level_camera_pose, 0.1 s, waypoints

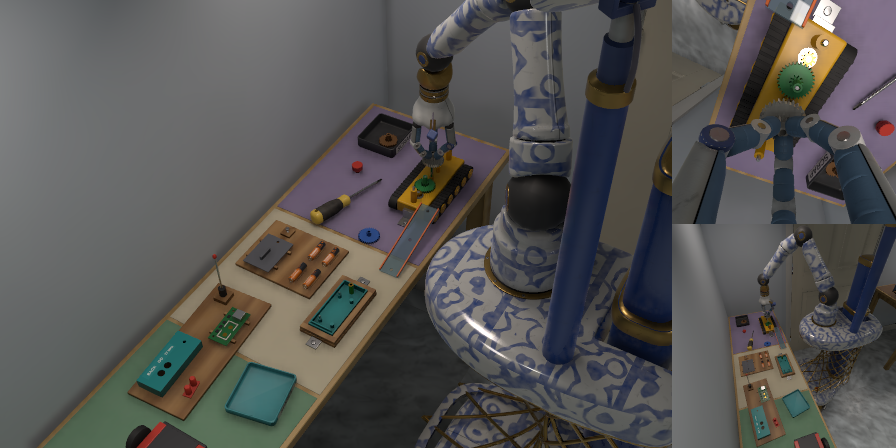R 137 1222 1440, 0 100 -1, -81 1 59, 5, tips 0 -12 146, 9 5 146, -8 4 146. Base. Camera 2102, -4 70 71, 100 6 0
R534806610500600499419501559005t500500500i500500500m500500500 B500500500

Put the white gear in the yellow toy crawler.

R534806610500600500417500556000t500511494i491491493m509491494 B500499500
